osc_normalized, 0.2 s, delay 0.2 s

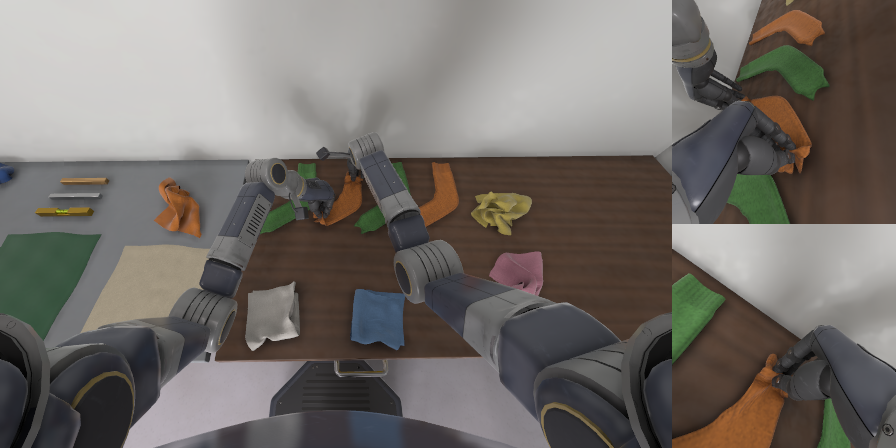R 690 -56 828, 0 0 -100, 100 -2 0, 0, tips 16 41 125, 23 53 126, 6 52 126, -13 47 122, -28 49 110. L 546 40 830, 0 0 -100, -50 87 0, 0, tips 14 -41 125, 22 -53 126, 2 -49 125, -13 -47 121, -27 -49 110. Base. Head 0 57. Camera 105 0 1470, 54 0 -84, 0 -100 0

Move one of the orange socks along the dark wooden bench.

[0.004, -0.004, 0.084, 0.000, 0.000, 0.000, 1.00, 0.000, 0.000, 0.000, 0.000, 0.000, 0.000, 0.000, 0.000, 0.000, 0.000, 0.000, 0.000, 0.000, 0.000, 0.000, 0.004, 0.000, 0.079, 0.000, 0.000, 0.000, 1.00, 0.000, 0.000, 0.000, 0.000, 0.000, 0.000, 0.000, 0.000, 0.000, 0.000, 0.000, 0.000, 0.000, 0.000, 0.000, 0.000, 0.000, 0.000, 0.000, 0.000]
